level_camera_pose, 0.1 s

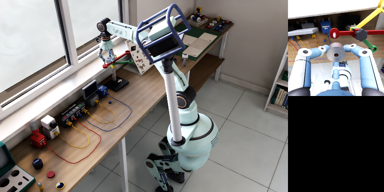R -248 1014 1651, 1 100 1, 94 -1 34, 41, tips 0 -28 145, 25 15 146, -25 15 145. Base. Camera 1309, 0 63 78, 100 0 0
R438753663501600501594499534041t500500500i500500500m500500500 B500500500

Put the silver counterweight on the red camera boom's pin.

R437752662500600501594499535026t500536479i456474463m544473463
